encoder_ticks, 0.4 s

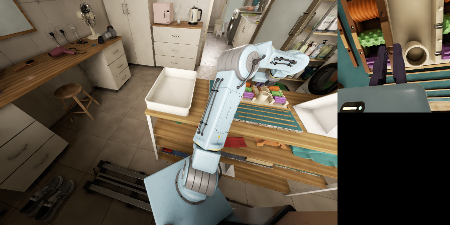R joints 42 38 -54 82 37 74 93, 292 -580 105, 36 -29 -89, -64 -77 0, 11. Torso joints 327. Base. Camera 11 151 493, 60 -28 -75, -43 -91 0
2520,2483,1437,2976,2466,2886,3102,11,327,0,0,2048

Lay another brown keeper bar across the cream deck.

2697,2565,1478,2783,2441,3005,3058,0,327,0,0,2048
